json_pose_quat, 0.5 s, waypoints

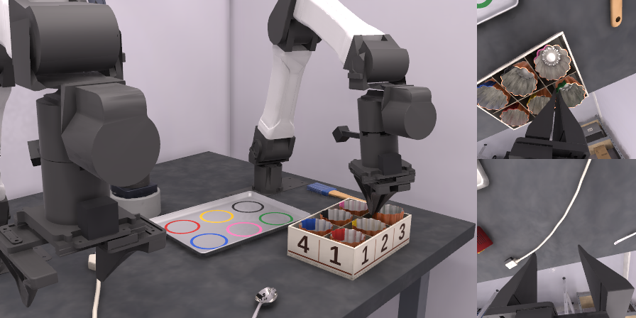R 398 -294 121, -3 -1 -100, -3 100 -1, 75. L 383 241 66, 9 8 -99, 53 84 12, 4. Camera 878 -463 386, -74 61 -27, 64 77 0
{"right": {"position": [0.398, -0.294, 0.121], "rotation": [0.014, 0.014, -1.000, 0.007], "gripper": 0.075}, "left": {"position": [0.383, 0.241, 0.066], "rotation": [0.034, 0.276, 0.959, 0.052], "gripper": 0.004}}

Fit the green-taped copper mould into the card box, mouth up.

{"right": {"position": [0.398, -0.293, 0.121]}, "left": {"position": [0.383, 0.244, 0.056], "rotation": [0.019, 0.277, 0.959, 0.061], "gripper": 0.019}}
